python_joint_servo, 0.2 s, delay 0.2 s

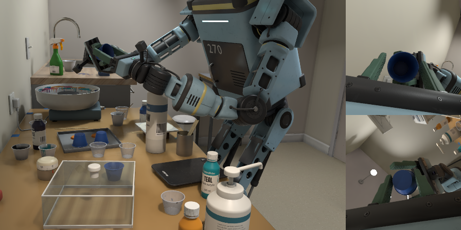R joints 75 15 -42 69 -52 50 35, 622 34 1028, 14 99 10, -39 14 -91, 45. L joints 51 12 -21 92 -65 30 -77, 613 43 1040, 53 -77 36, -84 -54 9, 70. Torso joints 424. Base. Camera 949 1093 1117, -48 -84 -25, -87 48 5
right.servo_j([1.310, 0.257, -0.741, 1.210, -0.912, 0.865, 0.616])
right.gripper.move(0.045)
left.servo_j([0.885, 0.205, -0.374, 1.613, -1.130, 0.517, -1.340])
left.gripper.move(0.070)
torso.move(0.424)
base.move(0.000, 0.000, 0.000)

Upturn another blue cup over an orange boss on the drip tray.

right.servo_j([1.314, 0.266, -0.731, 1.173, -0.903, 0.907, 0.583])
right.gripper.move(0.044)
left.servo_j([0.859, 0.242, -0.369, 1.644, -1.132, 0.506, -1.319])
left.gripper.move(0.071)
